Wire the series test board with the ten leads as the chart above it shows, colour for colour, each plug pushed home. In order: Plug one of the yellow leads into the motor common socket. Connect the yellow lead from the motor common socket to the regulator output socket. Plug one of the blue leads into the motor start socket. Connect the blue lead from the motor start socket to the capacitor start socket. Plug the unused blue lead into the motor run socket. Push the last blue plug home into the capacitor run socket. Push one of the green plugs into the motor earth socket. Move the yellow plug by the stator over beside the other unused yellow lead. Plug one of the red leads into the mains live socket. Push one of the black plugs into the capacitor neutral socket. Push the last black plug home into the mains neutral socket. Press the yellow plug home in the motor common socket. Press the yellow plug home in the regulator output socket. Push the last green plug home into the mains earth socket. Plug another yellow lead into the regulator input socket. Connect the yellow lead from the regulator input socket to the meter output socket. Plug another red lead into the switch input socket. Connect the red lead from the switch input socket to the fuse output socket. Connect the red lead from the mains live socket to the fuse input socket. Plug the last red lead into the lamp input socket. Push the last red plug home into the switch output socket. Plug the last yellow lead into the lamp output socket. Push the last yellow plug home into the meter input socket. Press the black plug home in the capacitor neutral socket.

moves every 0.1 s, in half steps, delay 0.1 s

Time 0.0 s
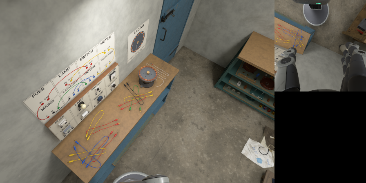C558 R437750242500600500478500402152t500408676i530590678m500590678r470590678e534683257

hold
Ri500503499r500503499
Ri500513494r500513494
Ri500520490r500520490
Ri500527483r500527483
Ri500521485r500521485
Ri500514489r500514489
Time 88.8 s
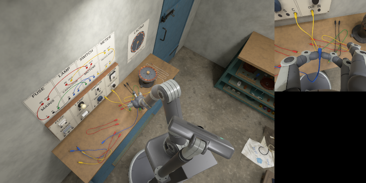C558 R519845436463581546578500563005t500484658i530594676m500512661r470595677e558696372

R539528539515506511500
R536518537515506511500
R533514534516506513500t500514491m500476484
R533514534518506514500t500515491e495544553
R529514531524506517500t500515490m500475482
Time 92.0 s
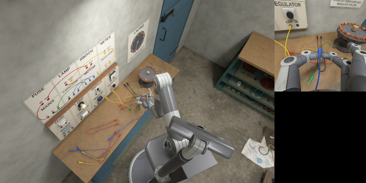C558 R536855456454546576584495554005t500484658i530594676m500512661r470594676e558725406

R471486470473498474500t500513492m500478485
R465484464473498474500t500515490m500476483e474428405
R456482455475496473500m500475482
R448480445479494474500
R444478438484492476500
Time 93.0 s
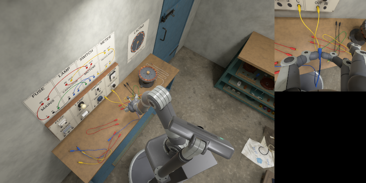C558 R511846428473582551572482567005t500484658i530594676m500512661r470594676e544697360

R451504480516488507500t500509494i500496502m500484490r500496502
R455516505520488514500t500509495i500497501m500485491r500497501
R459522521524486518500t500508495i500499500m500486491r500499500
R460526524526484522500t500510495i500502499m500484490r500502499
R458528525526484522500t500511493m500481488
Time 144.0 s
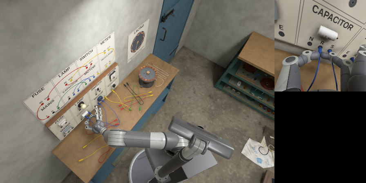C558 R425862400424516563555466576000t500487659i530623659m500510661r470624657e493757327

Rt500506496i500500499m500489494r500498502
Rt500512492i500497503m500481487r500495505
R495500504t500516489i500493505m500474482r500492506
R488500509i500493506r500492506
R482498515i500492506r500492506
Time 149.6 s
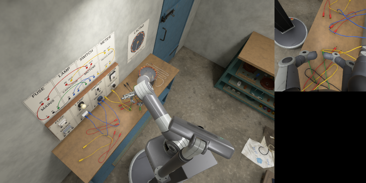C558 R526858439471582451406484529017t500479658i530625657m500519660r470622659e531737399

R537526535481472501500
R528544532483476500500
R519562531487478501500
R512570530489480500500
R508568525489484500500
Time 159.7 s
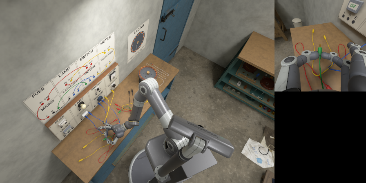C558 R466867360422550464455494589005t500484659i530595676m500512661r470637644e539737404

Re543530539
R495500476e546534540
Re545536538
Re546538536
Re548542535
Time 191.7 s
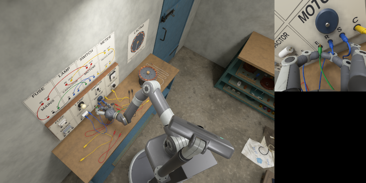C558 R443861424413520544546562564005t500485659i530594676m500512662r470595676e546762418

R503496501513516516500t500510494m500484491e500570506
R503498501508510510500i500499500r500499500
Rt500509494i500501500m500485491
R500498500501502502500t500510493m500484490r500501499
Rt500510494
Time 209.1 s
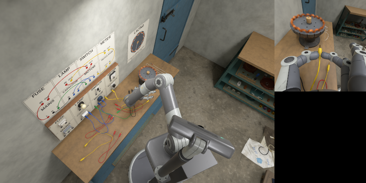C558 R543854473546550573587491452005t500484658i530600674m500512661r470594677e563737416

R456464455503464501500t500513492i500496502m500479486e510458477
R456466455503464501500t500510494i500495502m500484490r500497501e512464480
R457468457503464501500t500508495i500495502m500486492e512466480
R455468455503462501500t500510494m500484490r500499500e512466480
R455470455503462501500t500511493i500499500m500481488r500501499e514468480
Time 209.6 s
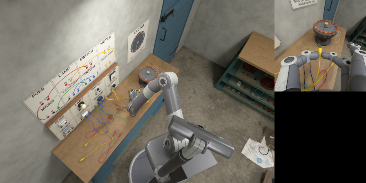C558 R530844461516549586599493485005t500484658i530594677m500512661r470592677e566725410

R457470457503464501500t500510494m500484490e516470481
R456474455501464502500t500511493m500481488
R451480452501462504500t500513492i500501500m500479486r500501500
R451486451501462504500t500514491m500477484r500501500
R450494449501462504500t500516490m500475482r500501500
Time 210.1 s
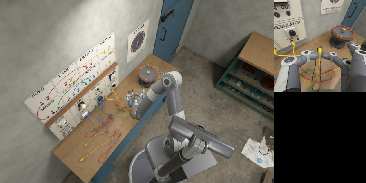C558 R516836447484547587598495521005t500484658i530594676m500512661r470594676e569717404

R448498450500462504500e512502504
R447500448499462503500e514504508
R447500448499462503500
R445502447500462504500
R445502448500462504500
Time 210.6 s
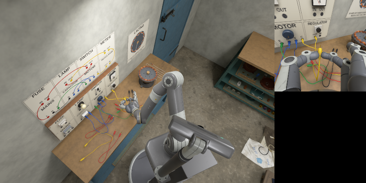C558 R501836432453546576584498554005t500484658i530594677m500512661r470594676e571716405

R445502448500462504500
R448502450500462504500
R448502450500464504500
R450504449499466503500
R452506448501468502500
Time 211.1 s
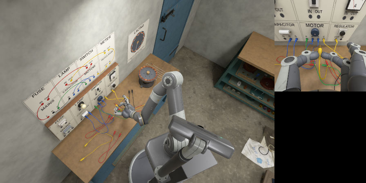C558 R485836417429544555561500579005t500484658i530594677m500512661r470594676e572718406

R452508448501470504500
R454510447500470504500
R454510449500470504500
R454510449501472504500
R454510449501472504500
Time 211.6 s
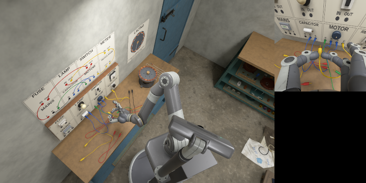C558 R472838401415541533537500593005t500484658i530594677m500512661r470594676e568723409

R454510447500472504500
R454510449500472504500e473516502
R455508451501476502500e470514499
R457506450501480502500e472514500
R460502453499484503500e471514498
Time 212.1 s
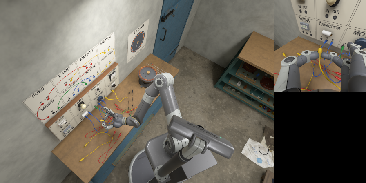C558 R459841386408538512513500599005t500484658i530594677m500512661r470594676e560728410

R464502456499486503500t500514490m500477484e471512496
R466500457501488502500t500511493i500497501m500481488r500497501e470512495
R466500457501490504500t500507495i500496501m500487492r500496502e470512495
R467498459499490503500i500498500r500498501
R471500464499490503500i500501500r500501500
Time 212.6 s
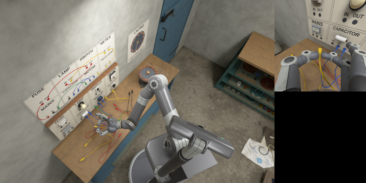C558 R449841374406535501501500600005t500484658i530591678m500512661r470592678e552732409

R479500474i500503499r500502499
R488500485500496500500
R494498491
hold
R500500500
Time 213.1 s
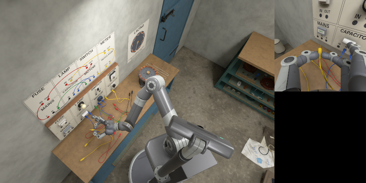C558 R445841368406535497496500600005t500484658i530594677m500512661r470593677e548734408

hold
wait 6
R498500494
R491500488501498502500
R480502478501494502500
R472506468499492503500
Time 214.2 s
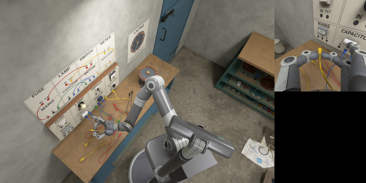C558 R444841367406534496496500600005t500484658i530594677m500512661r470593677e547735408

R466506462499492503500
R464506458501490502500e465514488
R464506458501490502500e464514486
R464506458499490503500e467516487
R465504460499492503500
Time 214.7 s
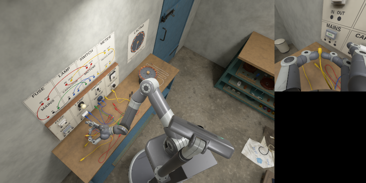C558 R435843356406532488487500599005t500484658i530594677m500512661r470593677e539739406

R468504461500492500500
R468504463500492500500
R468504467500494500500
R469504465500494500500
R469504465500494500500
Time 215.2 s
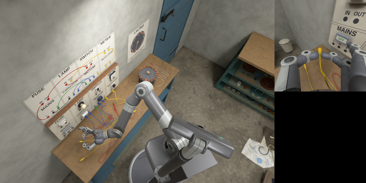C558 R425844346407531481480500598005t500484658i530594677m500512661r470593677e530744402

R467504466500494500500
R470504467500496500500
R471504469500496500500e472506477
R473502470500494500500
R481502479
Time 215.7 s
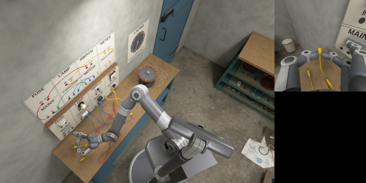C558 R416845336408531476475500597005t500484658i530594677m500512661r470593677e523747397

R489502489
hold
R499498496
hold
hold
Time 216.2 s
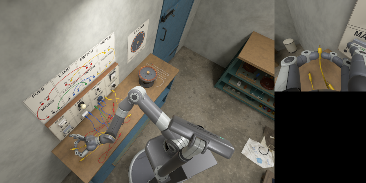C558 R413846333408531474473500596005t500484658i530594677m500512661r470593677e520748395

hold
hold
hold
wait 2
Re491484482
Re480468460
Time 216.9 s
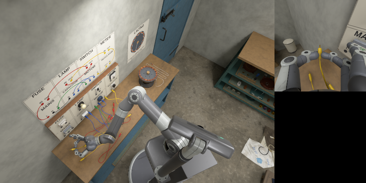C558 R413846333408531474473500596005t500484658i530594677m500512661r470593677e520748395

Re477464451
R500500500e478466449
Re477468447
Ri500501500m500486491r500501500e478470444
Rt500507496m500487492e480472443
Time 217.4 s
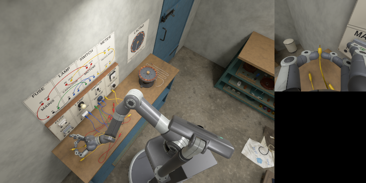C558 R414846333408531474473500596005t500484658i530594677m500512661r470593677e515739382

Re480476443
Rt500508495m500486491e482478443
Rt500507496m500487492e482482443
Re484484442
Re485488446
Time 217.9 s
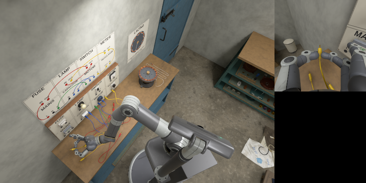C558 R414846333408531474473500596005t500484658i530595677m500512661r470595677e510733367

Rt500508495m500486491
Rt500508496i500499500
Rt500507496m500487492
hold
hold
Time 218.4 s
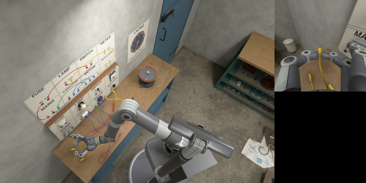C558 R413846333408531474473500596005t500484658i530594677m500512661r470595677e508731360

hold
hold
hold
hold
hold
hold
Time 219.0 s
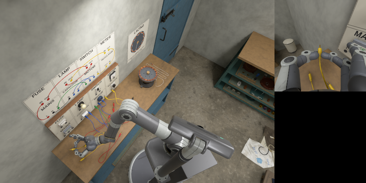C558 R413846332408531474473500596005t500484658i530594677m500512661r470595677e508731360

hold
hold
hold
hold
hold
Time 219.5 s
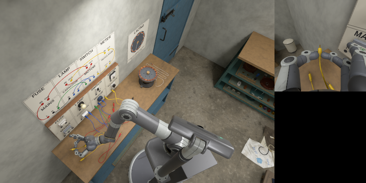C558 R413846333408531474473500596005t500484658i530594677m500512661r470595677e508731360

hold
R503506501504496499500e497498493
R505516502507494495500e496500489
R510530503512490491500e496502489
R516542507516486487500e495504487
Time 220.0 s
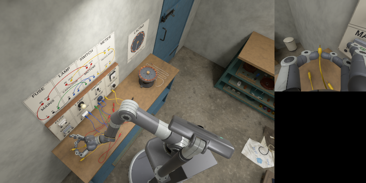C558 R414848333410533473471498596005t500484658i530594677m500512661r470595677e507731359

R518550508520484486500t500508495i500501500m500486491e492506484
R518556508524482484500t500510494m500483489e488508481
R518558508524482484500t500511494m500481488e487510477
R517560506524484484500t500513493m500479486
R517558504519488488500t500514491m500477484
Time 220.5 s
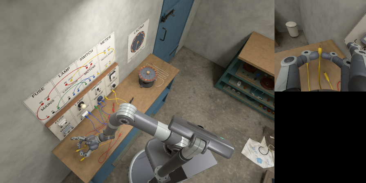C558 R419862334420550468455485588005t500484658i530595676m500512661r470595677e505734354

R510554503514492492500t500516490m500475482
R506554504509496494500
R503550501t500513492i500498500m500479486r500499500e481542497
R502548499t500511493m500482488r500498500e483540494
R500542500t500507495i500498501m500487492r500498501
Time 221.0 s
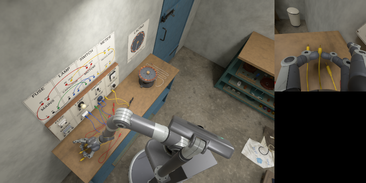C558 R421878335426559468447478582005t500484659i530594677m500512661r470594677e500743352

R501534502
R501526502i500501500r500501500
R502516499r500501499
R502506499
Rt500509495i500501499m500486492r500501499
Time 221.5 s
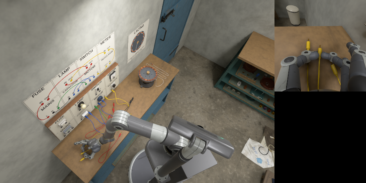C558 R421887335425559468448478582005t500484658i530593677m500512661r470593677e497751352

R500502500t500511494i500501499m500483490
Rt500512493m500481488
Rt500514491m500479486
Rt500515490m500476484
Rt500517489m500474482
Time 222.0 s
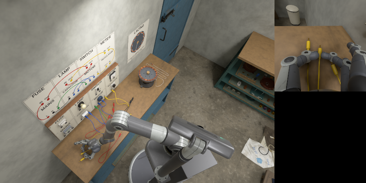C558 R421887335425559468448478582005t500484659i530594676m500512661r470594676e497751352

Rt500514491m500478486
Rt500512493m500481489
Rt500510494m500484490
Rt500509495m500485492
Rm500487492
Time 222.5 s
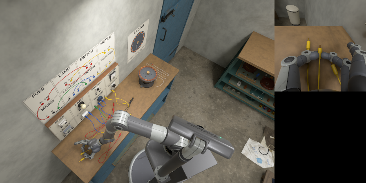C558 R421887335425559468448478582005t500484659i530594676m500512661r470594676e497751352

Rt500508496m500488493
hold
Rt500507496m500489494
hold
Rt500506496i500503499m500490494r500502499
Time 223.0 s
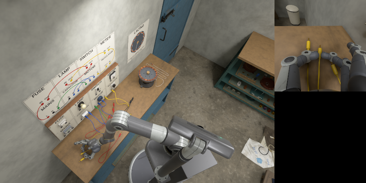C558 R421887335425559468448478582005t500484659i530594676m500512661r470594676e497751352

Rt500502497i500512494m500496496r500506497
Rt500497499i500518490m500503498r500515492
Rt500495499i500522486m500506499r500521488
Ri500519487m500507500r500517489
Rt500496500i500513490m500505501r500514490
